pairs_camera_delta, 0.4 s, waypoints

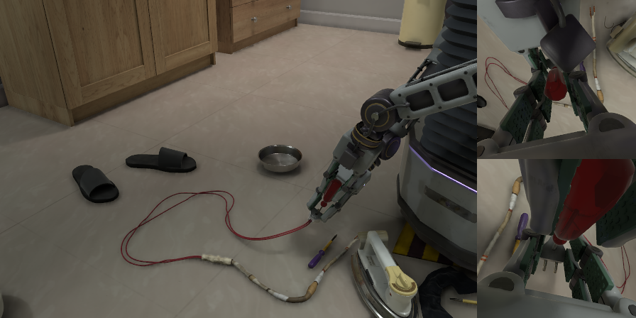R 204 125 1096, -68 73 -7, -70 -61 37, 33. L 226 66 1035, -30 72 63, 75 58 -32, 26. Camera 756, -2 -87 -49

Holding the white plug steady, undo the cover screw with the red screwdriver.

R: position x=+0 y=+0 z=+1 rotation rx=-0.3 ry=+0.1 rz=-0.3 grip=-33 | L: position x=+0 y=-1 z=+2 rotation rx=+0.0 ry=+0.0 rz=+0.1 grip=-26
